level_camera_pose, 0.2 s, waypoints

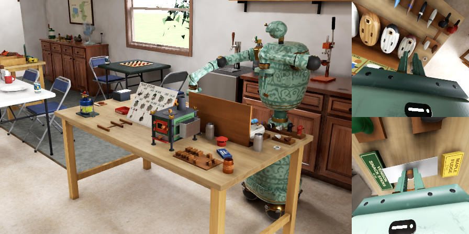R 133 803 2822, 0 100 1, -65 0 -76, 17. L 559 542 2299, 0 100 0, 85 0 -53, 14. Base. Camera 872, 0 31 95, 100 0 0
R533701955500600501435500424017 L640636825500600500585500447014 B500500500

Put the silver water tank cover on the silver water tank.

R538686954501600500451500413000 L640635825
